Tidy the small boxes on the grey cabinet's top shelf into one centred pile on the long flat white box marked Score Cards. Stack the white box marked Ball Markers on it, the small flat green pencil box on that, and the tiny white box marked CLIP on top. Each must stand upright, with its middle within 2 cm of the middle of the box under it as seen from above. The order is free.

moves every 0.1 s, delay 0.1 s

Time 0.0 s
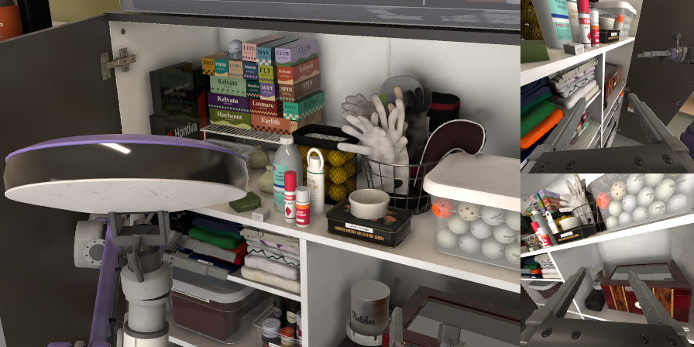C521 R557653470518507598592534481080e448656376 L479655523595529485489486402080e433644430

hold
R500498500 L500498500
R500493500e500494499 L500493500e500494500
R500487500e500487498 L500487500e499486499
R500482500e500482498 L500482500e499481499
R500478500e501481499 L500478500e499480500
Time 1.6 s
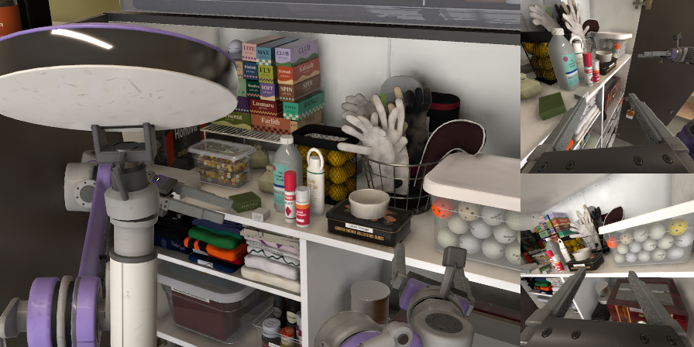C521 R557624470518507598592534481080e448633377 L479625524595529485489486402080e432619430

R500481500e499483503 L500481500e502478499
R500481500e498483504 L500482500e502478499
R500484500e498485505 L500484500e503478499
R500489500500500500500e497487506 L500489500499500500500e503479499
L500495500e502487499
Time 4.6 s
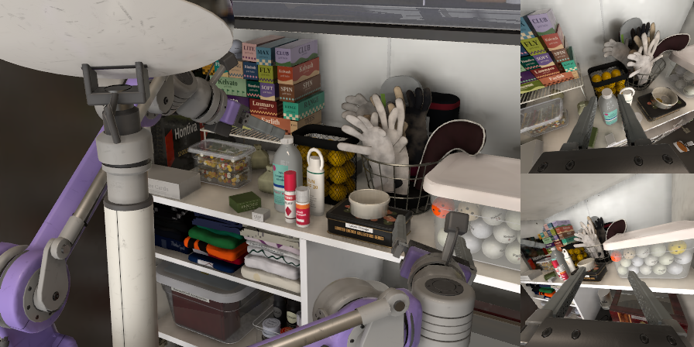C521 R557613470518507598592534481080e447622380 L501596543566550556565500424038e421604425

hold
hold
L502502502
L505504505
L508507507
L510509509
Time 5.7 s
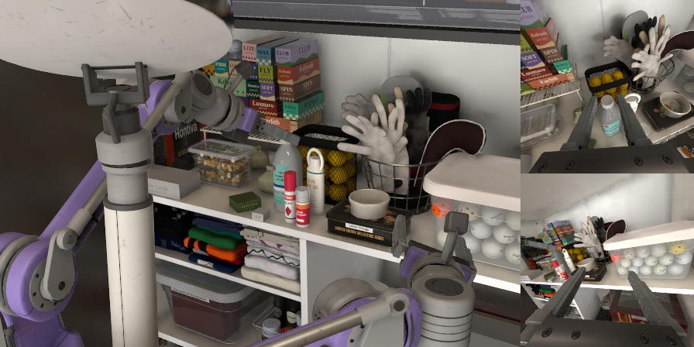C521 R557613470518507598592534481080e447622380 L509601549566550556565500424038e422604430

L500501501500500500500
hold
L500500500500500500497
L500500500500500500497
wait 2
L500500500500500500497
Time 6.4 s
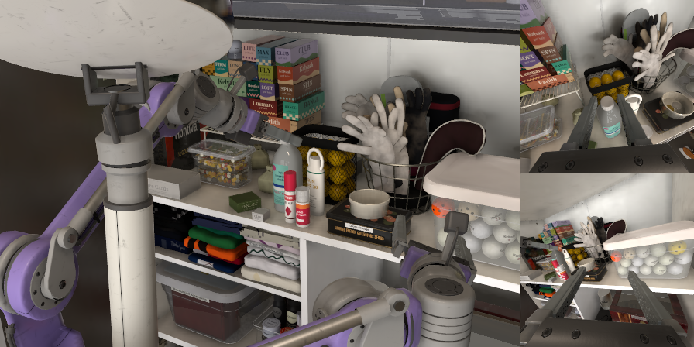C521 R557613470518507598592534481080e447622380 L509602550566550556565501424038e423603430

L500499500500500500497
L500499500500500500497
L500500500500500500497
L500501500500500500497
L500500500500500500497
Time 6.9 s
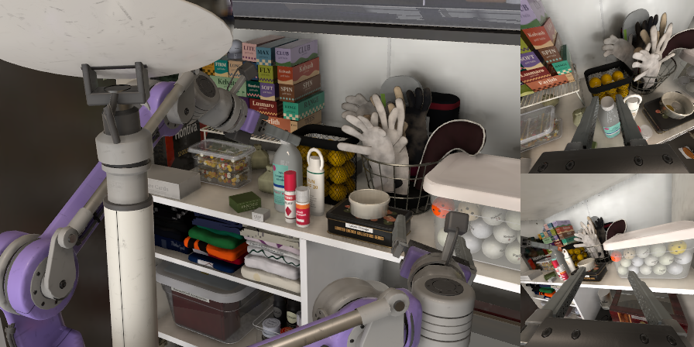C521 R557613470518507598592534481080e447622380 L509602550566550556565501424031e423603430

L500500500500500500497
L500500500500500500497
L500500500500500500497
L500500500500500500497
L500500500500500500497
L500500500500500500497
L500500500500500500497
L500500500500500500497
L500500500500500500497
L500500500500500500497
L500500500500500500497
L500498500500500500497
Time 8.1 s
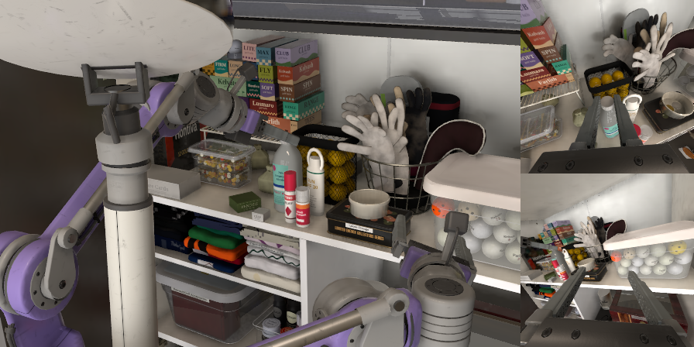C521 R557613470518507598592534481080e447622380 L509602550566550556565501424024e423603430

L500495500500500500497
L499491499500500500497
L497486498499500500497
L496486498499500499497
L496490498500500499497
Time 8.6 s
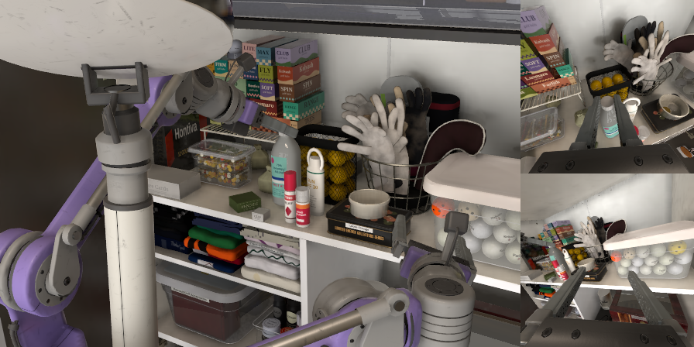C521 R557613470518507598592534481080e447622380 L508597549566551556565500424024e423603432

L498494499501500500497
L499497500500500500497
L500499500500500500497
hold
hold
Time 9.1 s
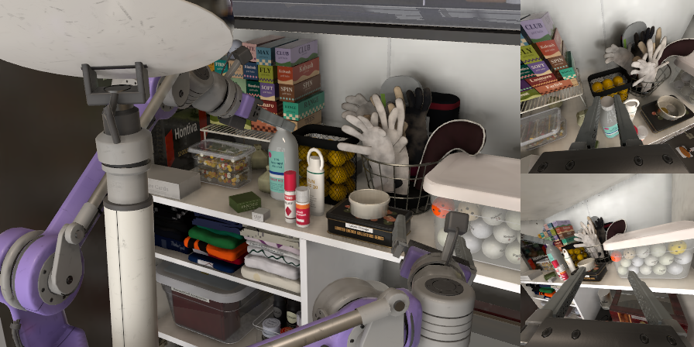C521 R557613470518507598592534481080e447622380 L508595549566550556565500424024e424603432

L497500501
L493500503
L488500505500500500497
L482500508500499500497
L475500511500499500497
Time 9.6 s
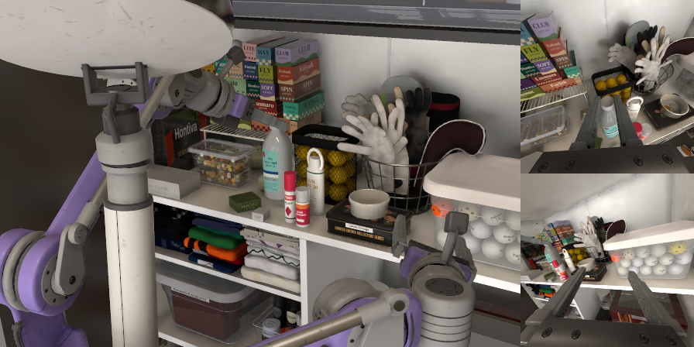C521 R557613470518507598592534481080e447622380 L504595551566550556565500424024e425603432

L469500514500500500497
L465500517
L464500519
L464500519
L466500518
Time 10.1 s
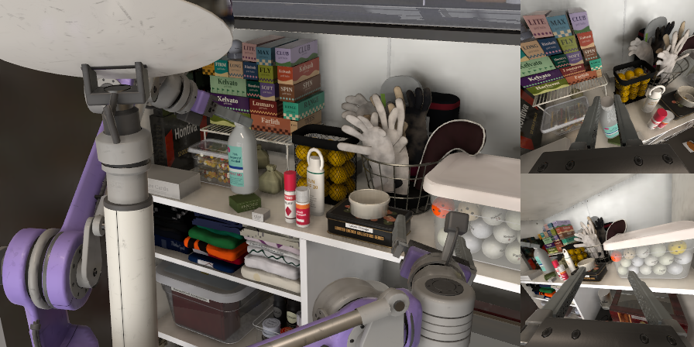C521 R557613470518507598592534481080e447622380 L486595560566550556565500424024e429603433

L472500516
L478501514
L485505509
L490510505
L495513502
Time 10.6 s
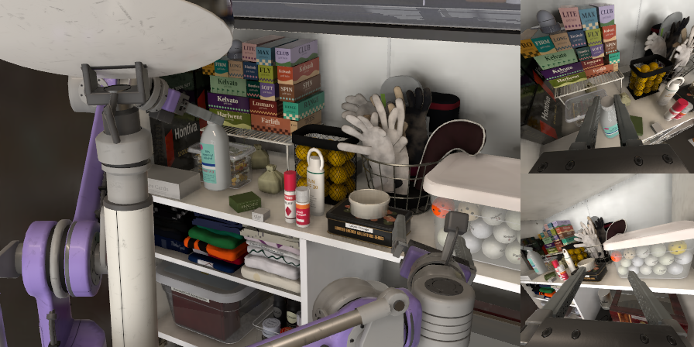C521 R557613470518507598592534481080e447622380 L473596567566550556565500424024e432603439

L499514501
L500511500
L500506500
L500503500
L501501500500500500518
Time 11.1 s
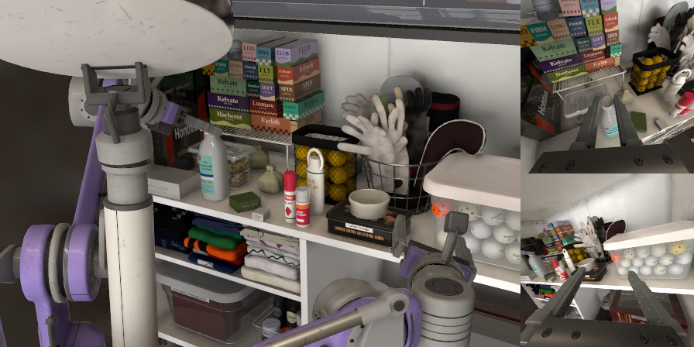C521 R557613470518507598592534481080e447622380 L472602568566550556565500424024e432603436

hold
L500500500
hold
hold
hold
L497497497
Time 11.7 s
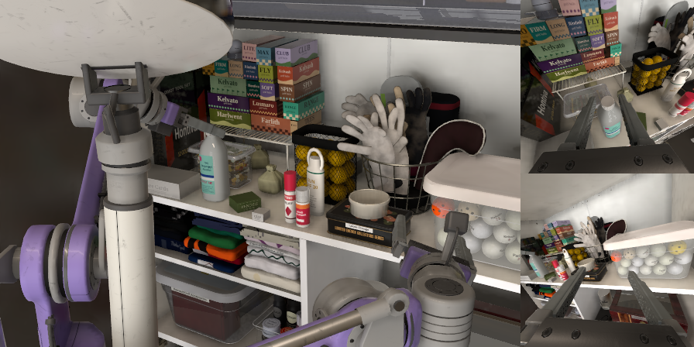C521 R557613470518507598592534481080e447622380 L472602568566550556565500424042e432603436

L493494494
L492490489
L494488485499499501497
L505491483499498502500
L520495484498497502500
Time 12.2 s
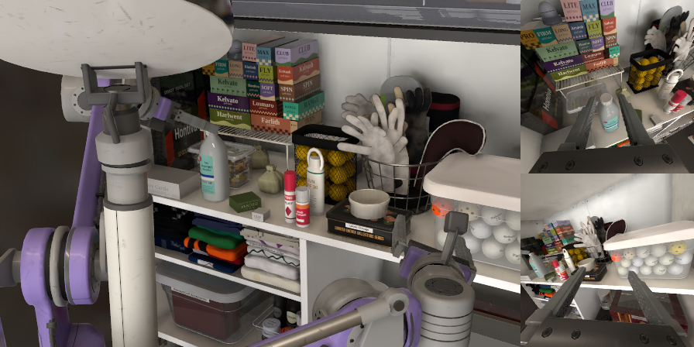C521 R557613470518507598592534481080e447622380 L469599564566550556565500424042e433603434

L533499485497495502497
L541501487497494503500
L544502494497495503497
L544503504497495502500
L541504513497496502497
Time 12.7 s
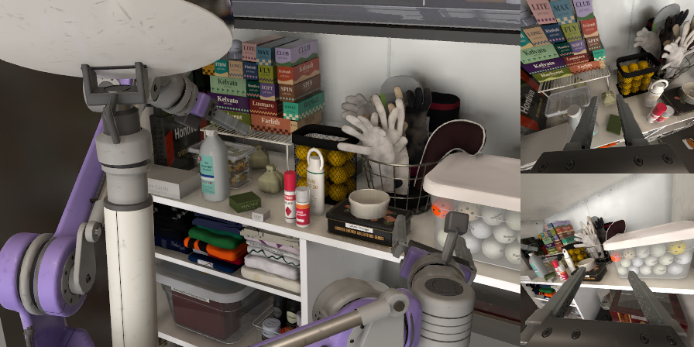C521 R557613470518507598592534481080e447622380 L487597556557557559572500430033e428603431

L538504518497497502500
L534504519497497502497
L530504517498497502500
L521503512499498501497
L512501507
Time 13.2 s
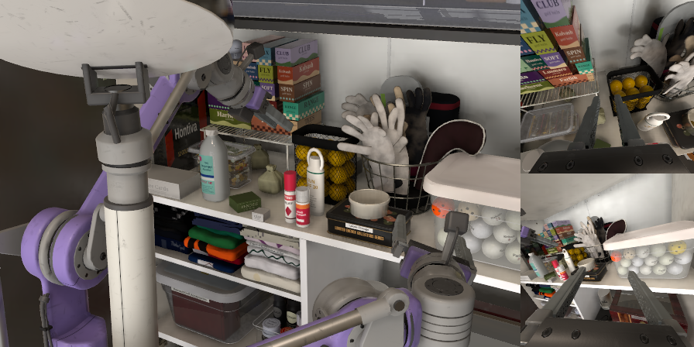C521 R557613470518507598592534481080e447622380 L508599564550562560576500436027e432603448

L505500503499500500496
hold
L501500500500500500500
hold
L500500500
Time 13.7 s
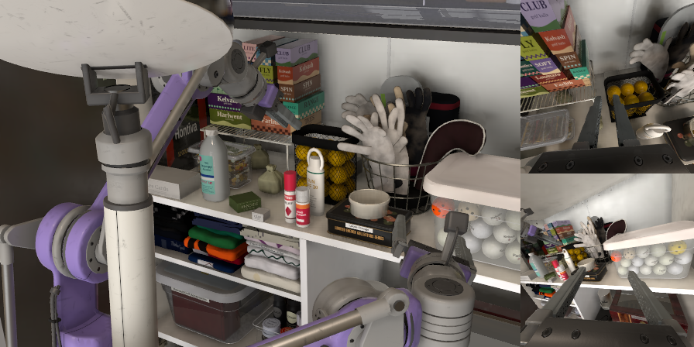C521 R557613470518507598592534481080e447622380 L511600566550563560577500436020e434604452

hold
R500500501
R498500504499499499500
R494499509497498498495
R489498517495496497500
R484497526494493495490
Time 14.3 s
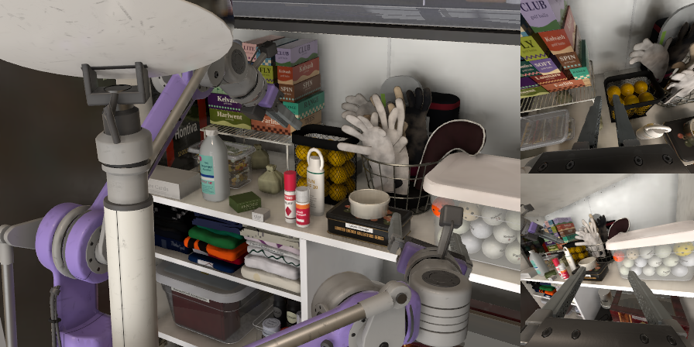C521 R555613473516510598593531482080e448621378 L511600566550563560577500436020e434604452

R479496534492491494500
R475496539490491493495
R474496541490490492500
R473495541490490492495
R474495541490490492500
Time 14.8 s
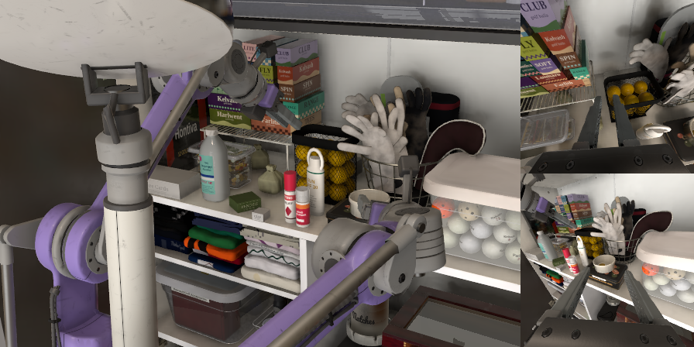C521 R543611494501525597598517495060e466614364 L511600566550563560577500436020e434604452

R474495541490489492495
R474497541490489492500
R475498540490490493496
R478499539491491494500
R480502538493492495500
